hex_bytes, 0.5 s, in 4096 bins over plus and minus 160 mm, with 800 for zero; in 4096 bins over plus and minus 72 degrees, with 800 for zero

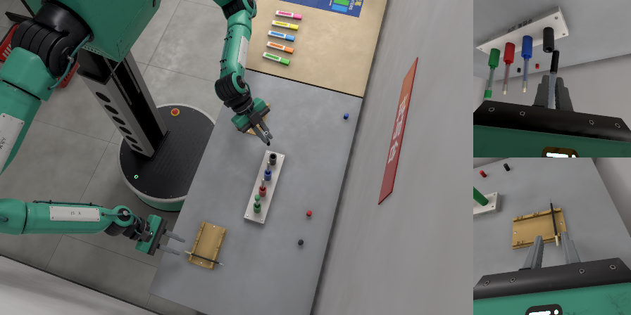R -235 1216 222, 74 62 -24, -34 4 -94, 30. L 45 1134 551, 52 72 -46, 76 -15 63, 11. Base. Camera 2142, -4 92 39, 100 4 0

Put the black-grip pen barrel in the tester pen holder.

7E88337F07F18067BFBA67757D781481C7FD705FFF800800800
